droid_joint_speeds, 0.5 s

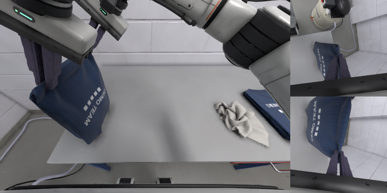R joints 103 -1 -74 59 -68 68 -113, 505 210 1141, 4 70 -71, 5 71 70, 7. L joints 152 24 -115 112 128 -111 64, 324 226 1144, 4 58 -81, 5 81 58, 7. Torso joints 320. Base. Head 0 48. Camera 149 0 1288, 67 0 -74, 0 -100 0

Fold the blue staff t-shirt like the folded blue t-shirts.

[-0.01, -0.14, 0.04, -0.22, 0.05, 0.07, -0.22, 0.95, -0.01, -0.01, -0.03, -0.04, 0.04, -0.02, 0.07, 0.95, 0.000, 0.000, 0.000, 0.000, 0.00, 0.00]
